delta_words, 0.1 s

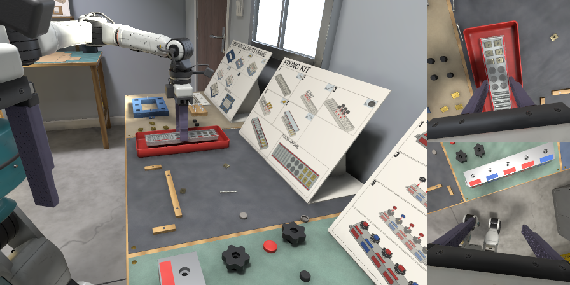R -197 199 189, 0 100 0, -16 0 -99, 128. L -93 370 821, 0 100 0, 28 0 -96, 57. Base. Camera 412, 1 44 90, 100 -3 0

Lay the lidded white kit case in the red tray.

R right 0 L down 9 tipaway 0 close 10 B500500500
